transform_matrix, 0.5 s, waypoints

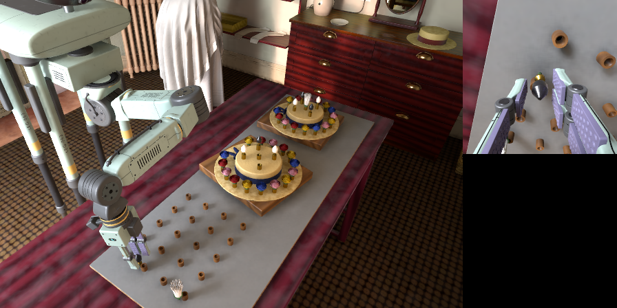R 656 -303 867, 16 7 -98, -39 92 0, 31. Base. Camera 1152 -604 1639, -44 64 -63, 82 57 1
matrix: -0.906 -0.391 0.159 0.656 -0.385 0.920 0.069 -0.303 -0.173 0.001 -0.985 0.867; gripper: 0.031
base: 0.000 0.000 0.000

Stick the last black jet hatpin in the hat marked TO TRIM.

matrix: -0.908 -0.391 0.151 0.656 -0.386 0.920 0.063 -0.303 -0.164 -0.001 -0.986 0.866; gripper: 0.014
